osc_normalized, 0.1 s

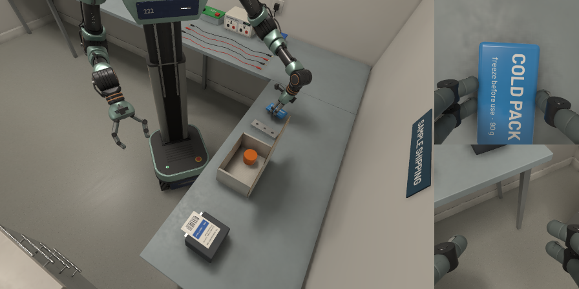R 448 -229 170, 68 18 -71, 26 -97 0, 78, tips 0 -48 145, 12 47 147, -12 47 147. L 345 487 40, -18 -9 -98, -45 89 0, 53, tips 0 36 145, 12 -34 146, -12 -34 146. Base. Camera 1029 -156 882, -53 25 -81, 33 94 7

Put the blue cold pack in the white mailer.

[-0.002, 0.002, 0.001, 0.000, 0.000, 0.000, -0.24, 0.000, 0.000, 0.000, 0.000, 0.000, 0.000, 0.000, 0.000, 0.000, 0.048, -0.058, 0.114, 0.006, -0.005, 0.071, 0.39, 0.000, 0.000, 0.000, 0.000, 0.000, 0.000, 0.000, 0.000, 0.000, 0.000, 0.000, 0.000]
